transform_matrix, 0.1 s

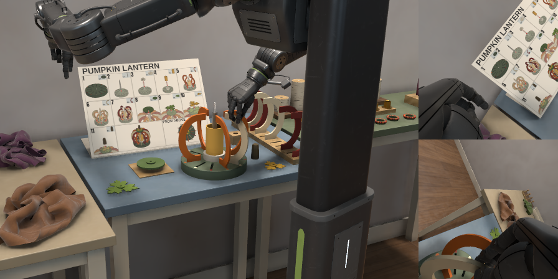R 272 -37 974, 26 7 -96, -10 99 4, 1, tips 13 31 105, 20 44 106, 5 46 105, -9 36 47, -18 35 42. L 574 334 1111, 0 0 -100, -82 57 0, 45, tips 13 0 104, 13 -79 105, 6 -37 62, -8 -34 55, -18 -32 50. Base. Camera -823 1020 1472, 71 -61 -35, -65 -76 1
right matrix: -0.960 -0.101 0.260 0.272 -0.086 0.994 0.068 -0.037 -0.265 0.043 -0.963 0.974; gripper: 0.001; thumb: 0.013 0.031 0.105; index: 0.020 0.044 0.106; middle: 0.005 0.046 0.105; ring: -0.009 0.036 0.047; little: -0.018 0.035 0.042
left matrix: -0.573 -0.820 0.001 0.574 -0.820 0.573 -0.003 0.334 0.002 -0.003 -1.000 1.111; gripper: 0.045; thumb: 0.013 0.000 0.104; index: 0.013 -0.079 0.105; middle: 0.006 -0.037 0.062; ring: -0.008 -0.034 0.055; little: -0.018 -0.032 0.050
base: 0.000 0.000 0.000

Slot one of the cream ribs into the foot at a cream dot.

right matrix: -0.960 -0.101 0.260 0.277 -0.086 0.994 0.068 -0.037 -0.265 0.043 -0.963 0.970; gripper: 0.000; thumb: 0.016 0.047 0.099; index: 0.019 0.039 0.104; middle: 0.005 0.041 0.103; ring: -0.009 0.035 0.047; little: -0.018 0.035 0.043
left gripper: 0.046; middle: 0.006 -0.037 0.063; little: -0.017 -0.032 0.049
